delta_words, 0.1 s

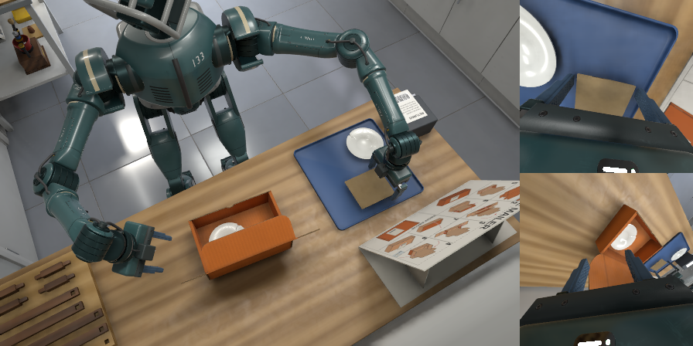R -261 923 263, 40 91 15, 23 -25 94, 65. L 342 1092 531, -1 100 0, 43 1 -90, 110. Base. Camera 1121, -3 89 46, 100 3 0

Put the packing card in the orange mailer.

R right 0 L down 4 tipaway 0 B500500500
